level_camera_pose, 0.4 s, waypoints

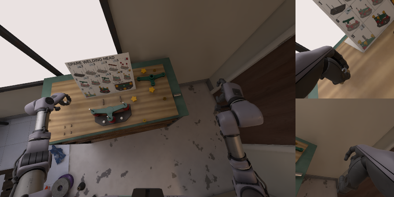R 380 542 252, 7 94 34, 19 -34 92, 31, tips 15 15 109, 24 78 110, 5 43 74, -11 40 66, -27 38 59. L -601 783 279, 0 100 0, -5 0 -100, 11, tips 15 -32 124, 21 -57 125, 5 -59 125, -12 -41 58, -27 -38 54. Base. Head 0 69. Camera 854, 0 93 36, 100 0 0
R595636313507594534519466592031t500500500i500500500m500500500r500500500l500500500 L350696320500600500495500400011t500500500i500500500m500500500r500500500l500500500 B500500500 E500500

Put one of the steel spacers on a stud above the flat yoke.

R595635313507594534519466592030m500500499r500500499 L367678312500600500494500400000t501486496i499506498m500508497r500499498l500499498
